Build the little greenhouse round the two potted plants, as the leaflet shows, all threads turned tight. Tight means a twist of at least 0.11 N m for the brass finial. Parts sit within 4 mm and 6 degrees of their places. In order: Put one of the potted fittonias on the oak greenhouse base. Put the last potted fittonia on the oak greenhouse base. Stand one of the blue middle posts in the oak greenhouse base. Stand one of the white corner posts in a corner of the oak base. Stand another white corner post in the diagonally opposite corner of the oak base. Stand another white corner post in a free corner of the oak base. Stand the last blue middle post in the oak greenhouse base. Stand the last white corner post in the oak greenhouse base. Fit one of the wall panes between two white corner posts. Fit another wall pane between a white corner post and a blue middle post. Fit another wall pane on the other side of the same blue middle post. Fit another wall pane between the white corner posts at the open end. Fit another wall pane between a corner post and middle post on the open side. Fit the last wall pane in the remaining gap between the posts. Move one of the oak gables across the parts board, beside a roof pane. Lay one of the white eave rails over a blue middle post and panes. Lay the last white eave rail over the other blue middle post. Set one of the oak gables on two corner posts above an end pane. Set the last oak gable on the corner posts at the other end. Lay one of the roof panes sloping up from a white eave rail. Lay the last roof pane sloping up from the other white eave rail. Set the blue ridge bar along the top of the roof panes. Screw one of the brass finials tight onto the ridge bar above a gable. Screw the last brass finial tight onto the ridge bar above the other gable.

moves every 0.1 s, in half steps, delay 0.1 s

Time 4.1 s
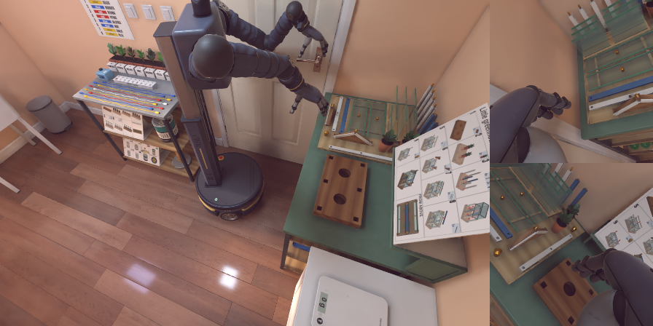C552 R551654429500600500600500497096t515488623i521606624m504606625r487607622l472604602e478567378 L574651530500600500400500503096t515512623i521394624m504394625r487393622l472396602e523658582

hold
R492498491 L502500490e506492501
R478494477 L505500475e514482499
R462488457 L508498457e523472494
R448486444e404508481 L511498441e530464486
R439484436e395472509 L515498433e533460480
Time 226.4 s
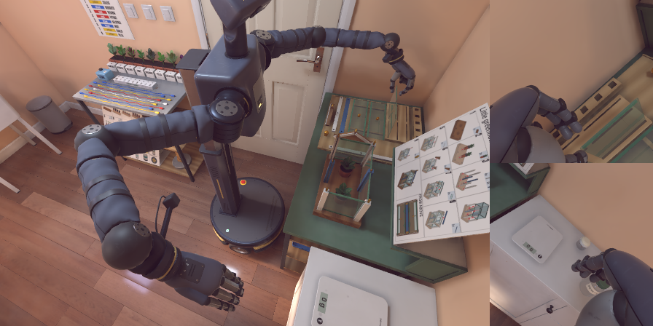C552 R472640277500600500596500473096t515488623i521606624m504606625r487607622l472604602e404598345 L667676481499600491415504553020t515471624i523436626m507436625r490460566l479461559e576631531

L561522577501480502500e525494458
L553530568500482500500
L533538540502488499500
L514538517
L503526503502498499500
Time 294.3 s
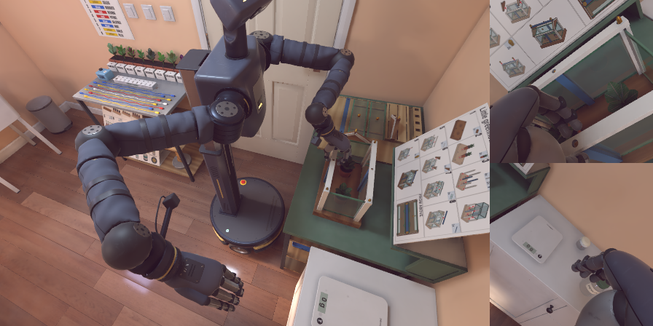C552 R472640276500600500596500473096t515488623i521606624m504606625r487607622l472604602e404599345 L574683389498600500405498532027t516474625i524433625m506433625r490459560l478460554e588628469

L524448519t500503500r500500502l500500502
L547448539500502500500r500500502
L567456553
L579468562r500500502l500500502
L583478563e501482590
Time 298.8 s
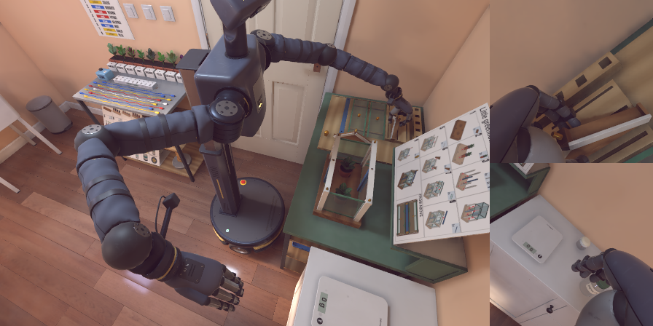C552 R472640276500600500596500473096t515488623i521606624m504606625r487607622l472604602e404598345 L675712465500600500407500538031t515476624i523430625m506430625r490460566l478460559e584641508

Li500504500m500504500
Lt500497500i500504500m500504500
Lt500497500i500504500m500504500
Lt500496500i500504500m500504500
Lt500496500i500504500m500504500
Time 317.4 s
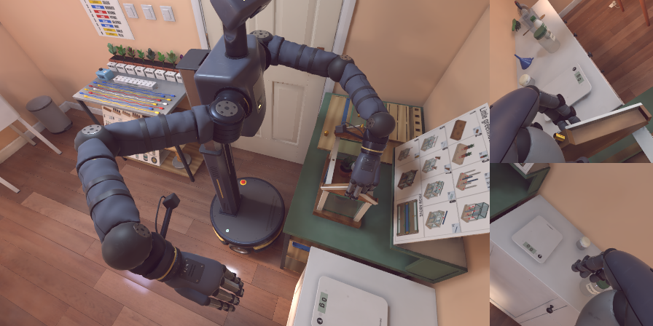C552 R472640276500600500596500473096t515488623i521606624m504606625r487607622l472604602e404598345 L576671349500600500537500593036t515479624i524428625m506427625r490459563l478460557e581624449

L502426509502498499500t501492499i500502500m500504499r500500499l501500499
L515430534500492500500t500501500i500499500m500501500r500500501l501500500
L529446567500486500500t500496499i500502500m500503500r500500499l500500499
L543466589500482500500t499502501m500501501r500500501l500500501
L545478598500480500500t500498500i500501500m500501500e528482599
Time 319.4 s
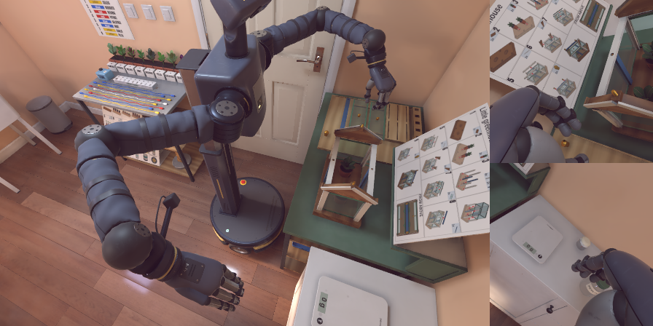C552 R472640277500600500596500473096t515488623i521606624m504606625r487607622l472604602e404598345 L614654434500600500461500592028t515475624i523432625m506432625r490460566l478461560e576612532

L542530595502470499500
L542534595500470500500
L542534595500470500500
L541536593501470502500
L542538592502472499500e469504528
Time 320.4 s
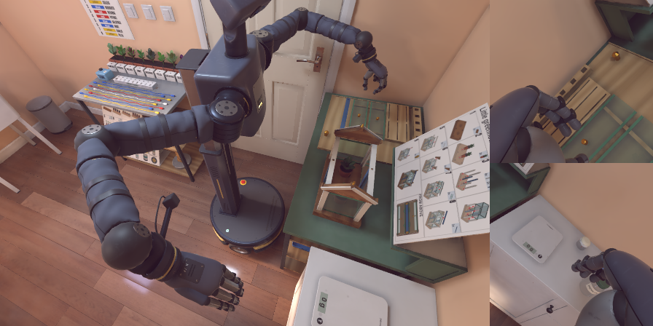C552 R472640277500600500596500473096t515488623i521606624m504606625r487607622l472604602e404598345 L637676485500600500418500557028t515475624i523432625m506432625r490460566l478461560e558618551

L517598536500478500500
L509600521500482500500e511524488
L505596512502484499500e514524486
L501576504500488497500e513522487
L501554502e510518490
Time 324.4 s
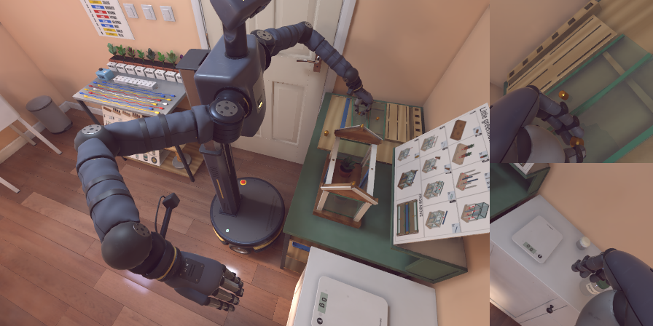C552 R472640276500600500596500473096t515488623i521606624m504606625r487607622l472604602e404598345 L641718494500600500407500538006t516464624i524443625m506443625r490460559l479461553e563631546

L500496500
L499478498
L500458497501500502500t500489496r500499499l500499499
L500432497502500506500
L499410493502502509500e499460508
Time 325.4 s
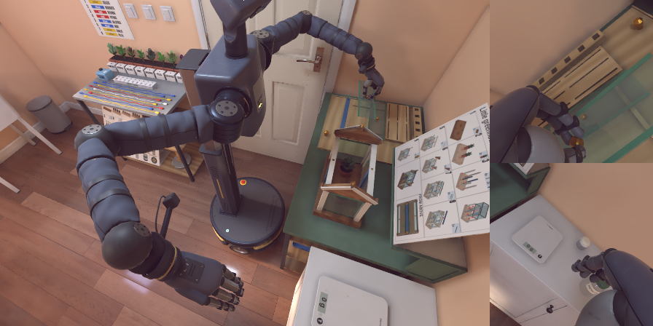C552 R472640277500600500596500473096t515488623i521606624m504606625r487607622l472604602e404598345 L640688489491600503408490539006t515464625i523444625m506443625r490458556l478458550e562620548

L482420434506502513500
Re500500500 L479434421506502513500e541472458
L477444413504504515500e546472449
L474452410504504515500e545472445
L473456408506502513500
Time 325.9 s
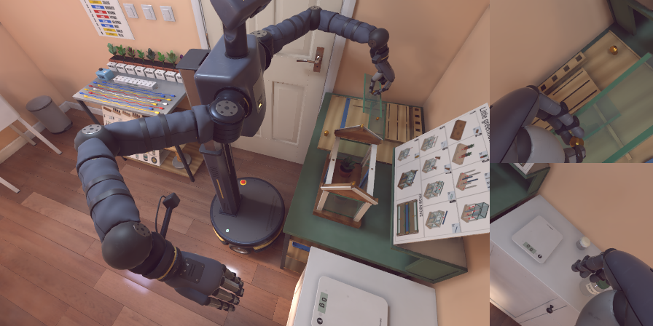C552 R472640276500600500596500473096t515488623i521606624m504606625r487607622l472604602e404598345 L633666469478597508412476540006t515464625i523444625m506443625r490458556l478458550e571614539

L473458405506502513500
L472462404507502515500
L471468402506502516500
L472472401504502515500
L472476401506502513500e531480409
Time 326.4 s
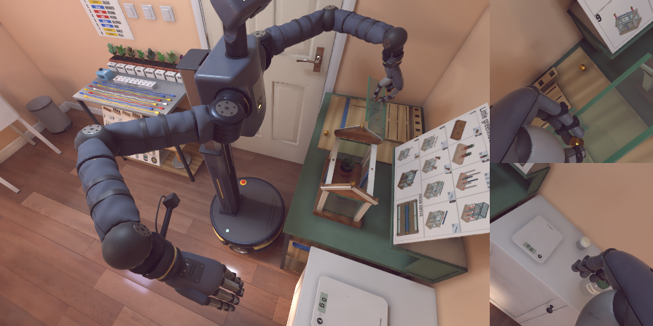C552 R472640276500600500596500473096t515488623i521606624m504606625r487607622l472604602e404598345 L626657446467593514416464540006t515464625i523444625m506443625r490458556l478458550e583608520

L470482401506502513500e526478406
L470488401506502513500
L470492398505504512500
L470498398505502512500
L470504398505502512500
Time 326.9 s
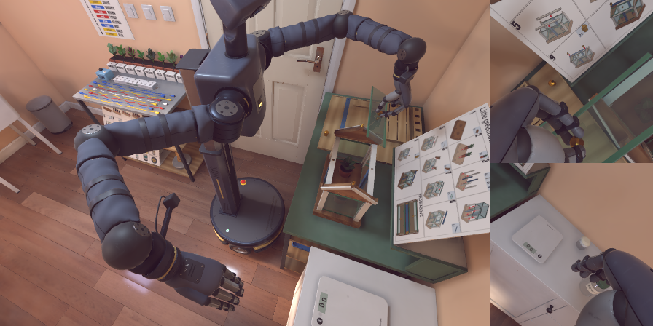C552 R472640276500600500596500473096t515488623i521606624m504606625r487607622l472604602e404598345 L617652416455587520423451540006t515464625i523444625m506443625r490458556l478458550e589604494

L471510399505502509500e495500393
L470512401505502509500e486502395
L470514401503502510500e479508387
L468520402503502510500
L473532414504500507500
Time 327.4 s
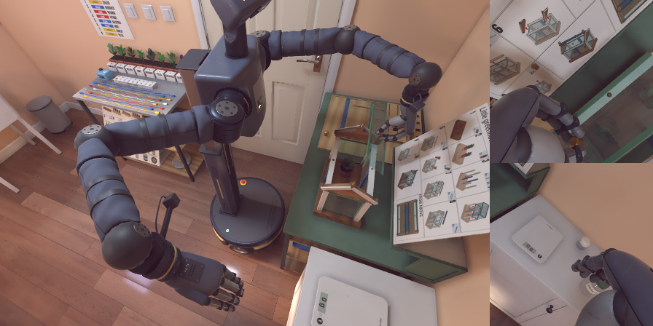C552 R472640276500600500596500473096t515488623i521606624m504606625r487607622l472604602e404598345 L608655389446581525429441539006t515464625i523444625m506443625r490458556l478458550e587605464

L477542428502500506500
L488546458
L497540487
L501524502500500500500
hold
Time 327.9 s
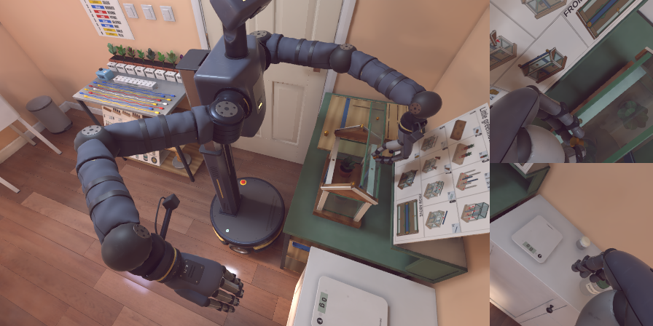C552 R472640276500600500596500473096t515488623i521606624m504606625r487607622l472604602e404598345 L604666376443578527432438538006t515464625i523444625m506443625r490458556l478458550e580612446

hold
hold
hold
hold
L500502503
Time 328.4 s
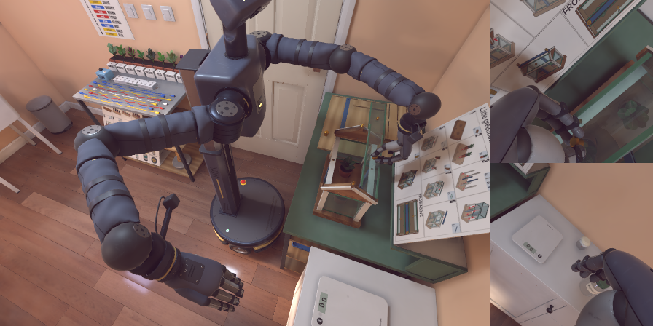C552 R472640276500600500596500473096t515488623i521606624m504606625r487607622l472604602e404598345 L604666376443578527432437538006t515464625i523444625m506443625r490458556l478458550e580613446

L497506503t498489496m500506498r500499500
L494510502503502500500
L494510502
L496506501500500500500
L498502501
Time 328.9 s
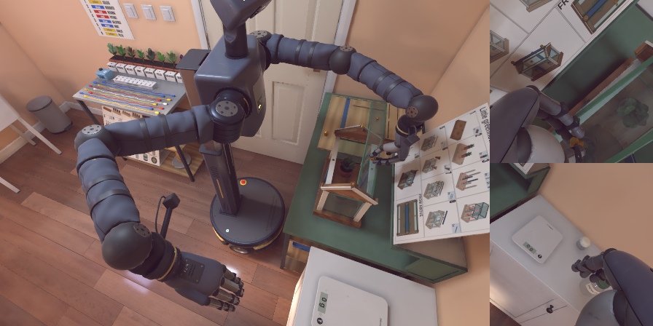C552 R472640276500600500596500473096t515488623i521606624m504606625r487607622l472604602e404598345 L603668377444578528432437538006t514464624i523444625m506443626r490457556l478458550e580614446

L499500498499500498500
L497502497497500497500
L496504498496498495500
L496506501495498497500
L497506503495498497500t500490496m500507496
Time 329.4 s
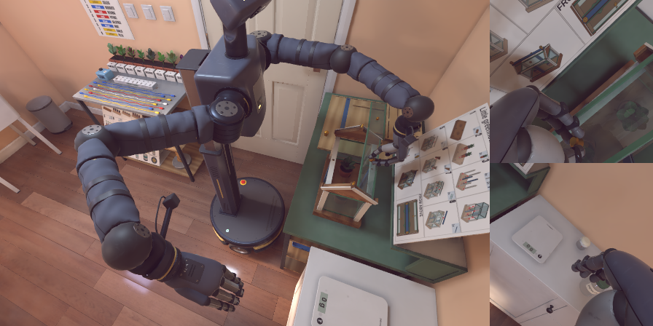C552 R472640276500600500596500473096t515488623i521606624m504606625r487607622l472604602e404598345 L603669376445579526431439538006t514464624i523444625m506443626r490457556l478458550e581614448

L498504504495498497500
L498504504495500497500
L498502501496500495500e506492511
L498502501498500494500
L500502500498500494500
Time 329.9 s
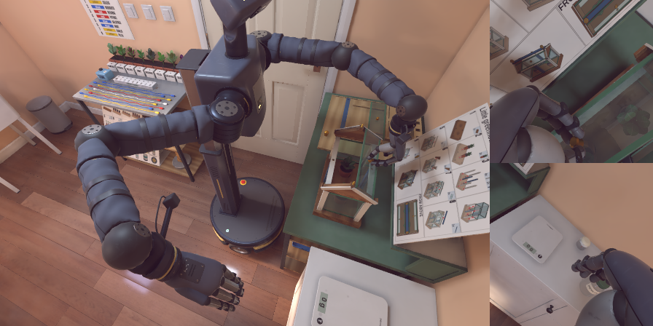C552 R472640276500600500596500473096t515488623i521606624m504606625r487607622l472604602e404598345 L602670377448583522428444540006t515465624i523444625m506443625r490457556l478458550e583614452

L503504500498500494500
L504504499496500493500
hold
hold
hold
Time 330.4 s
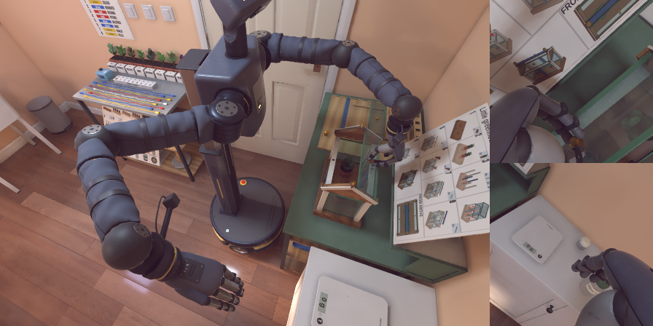C552 R472640276500600500596500473096t515488623i521606624m504606625r487607622l472604602e404598345 L603671376452586520425449541006t515465624i523444625m506443625r490457556l478458550e584613455

L500500500t500494499i500502499m500503499
Lt500501500i500501500m500501500
Lt500501500i500498500m500498500
Lt500502500i500497500m500497500
Lt500503500i500496500m500496500
Lt500508500i500491500m500490500r500501502l500501501
Li500491501r501503503l501502505
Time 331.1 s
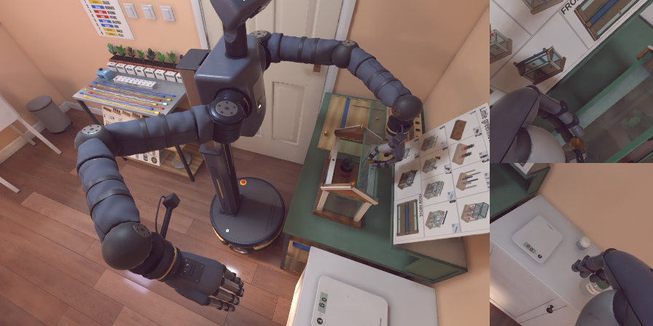C552 R472640276500600500596500473096t515488623i521606624m504606625r487607622l472604602e404598345 L603671376452586520425448541012t515467624i524441625m506440625r490457556l478458550e584613454

Lr500501505l500502504
Lr500501503l501502506
Li500498500r500499505
L504492499i500497500r500501505l501500504
L515478496l500500502
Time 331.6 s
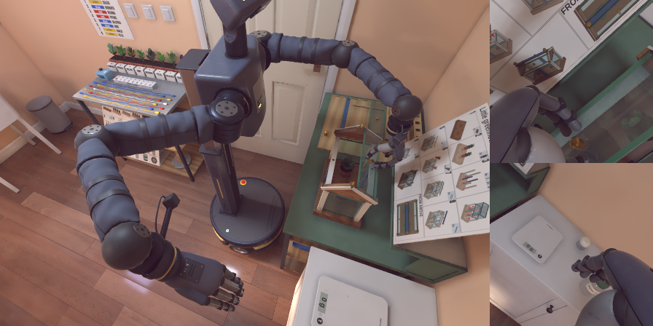C552 R472640276500600500596500473096t515488623i521606624m504606625r487607622l472604602e404598345 L603671376452586520425448541027t515474624i524433625m506432625r490459561l478461557e584613454

L519458495i500499500r500500502
L517444499500500497500i500501500r500500501l500500501
L522444523499498496500r500500501
L534458560498498494500
L544478588496498493500e529480588
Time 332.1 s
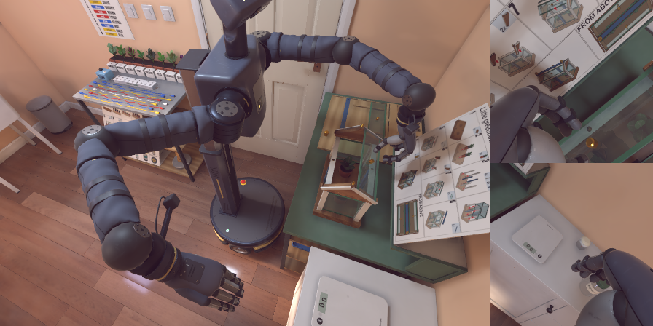C552 R472640276500600500596500473096t515488623i521606624m504606625r487607622l472604602e404598345 L607661377454586520424450541028t515475624i524432625m506432625r490460566l478461559e584608454

L548494598496500493500e525490599
L549502597495498491500e519496598
L548504595497498490500e512500596
L545508592497498490500e505502594
L545512592495498488500
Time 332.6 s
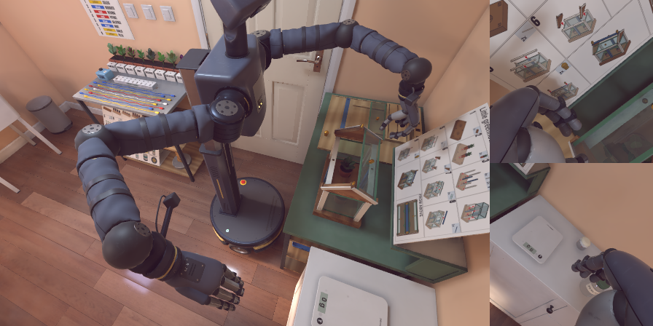C552 R472640277500600500596500473096t515488623i521606624m504606625r487607622l472604602e404598345 L620658402461591516419458542028t515475624i524432625m506432625r490460566l478461560e590606480

L546518594495498488500
L546522597495498488500
L545528592495498488500
L544532591495498488500e484512575
L541536588495498488500
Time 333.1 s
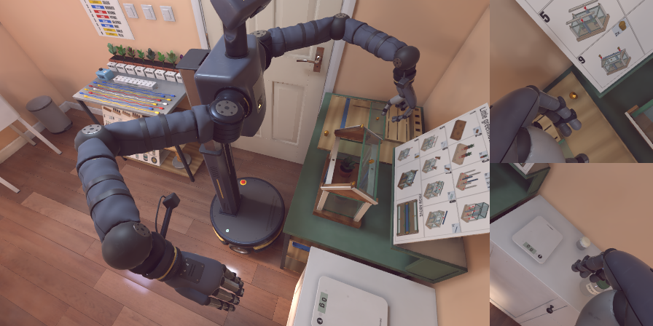C552 R472640277500600500596500473096t515488623i521606624m504606625r487607622l472604602e404598345 L633664427471595511414469542028t515475624i524432625m506432625r490460566l478461560e589610503

L541538588496498485500
L541544588496496485500
L543548586495496488500
L540552583495498488500
L539554582495498488500
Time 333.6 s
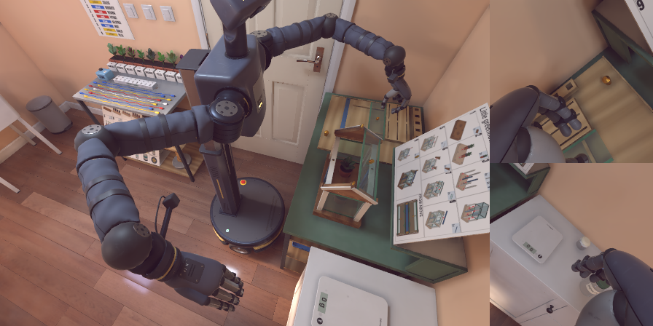C552 R472640277500600500596500473096t515488623i521606624m504606625r487607622l472604602e404598345 L645675450482598506410481540028t515475624i524432625m506432625r490460566l478461560e583616521

L538556580497498487500e476520540
L539556579497498487500
L539556579495498488500
L538560577497498490500
L534566573497498490500
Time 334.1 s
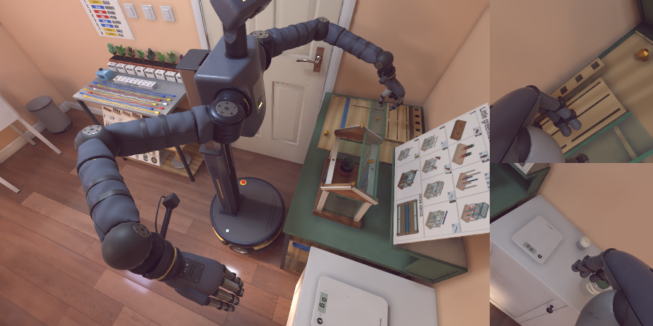C552 R472640276500600500596500473096t515488623i521606624m504606625r487607622l472604602e404599345 L656690471493600502408493539028t515475624i524432625m506432625r490460566l478461560e577623530

L531568563497498490500
L523564546
L511554522499500496500
L504534505
L500514500e503500495
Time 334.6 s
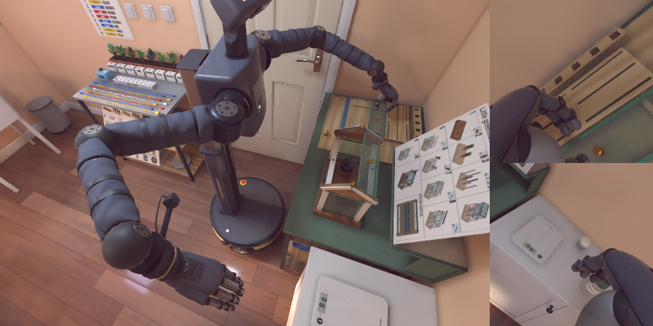C552 R472640277500600500596500473096t515488623i521606624m504606625r487607622l472604602e404599345 L663707486499600500408499539028t515475624i524432625m506432625r490460566l478461560e575632531

hold
hold
hold
hold
Le507482496
